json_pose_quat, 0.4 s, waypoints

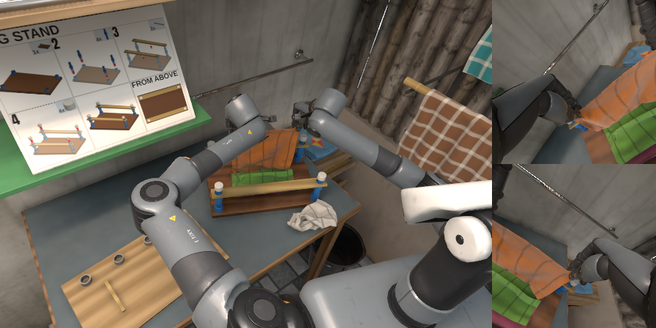R 719 -139 1045, 11 -1 -99, 99 -3 11, 0, tips 15 47 123, 24 54 126, 6 54 127, -13 48 121. L 733 65 1044, 10 -1 -100, -99 12 -10, 0, tips 16 -40 124, 24 -51 125, 6 -49 125, -13 -48 121. Base. Camera -51 303 1730, 66 -23 -71, -27 -96 7
{"right": {"position": [0.719, -0.139, 1.045], "rotation": [0.039, 0.717, 0.695, 0.036], "gripper": 0.000, "thumb": [0.015, 0.047, 0.123], "index": [0.024, 0.054, 0.126], "middle": [0.006, 0.054, 0.127], "ring": [-0.013, 0.048, 0.121]}, "left": {"position": [0.733, 0.065, 1.044], "rotation": [0.032, -0.664, 0.747, -0.037], "gripper": 0.000, "thumb": [0.016, -0.040, 0.124], "index": [0.024, -0.051, 0.125], "middle": [0.006, -0.049, 0.125], "ring": [-0.013, -0.048, 0.121]}, "base": [0.000, 0.000, 0.000]}

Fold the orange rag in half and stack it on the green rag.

{"right": {"position": [0.700, -0.138, 1.037], "rotation": [0.045, 0.714, 0.697, 0.047], "thumb": [0.021, 0.077, 0.108], "index": [0.023, 0.034, 0.116], "middle": [0.006, 0.040, 0.119], "ring": [-0.012, 0.049, 0.121]}, "left": {"position": [0.714, 0.068, 1.035], "rotation": [0.040, -0.659, 0.750, -0.049], "thumb": [0.021, -0.071, 0.108], "index": [0.022, -0.031, 0.116], "middle": [0.006, -0.039, 0.119], "ring": [-0.013, -0.049, 0.121]}}
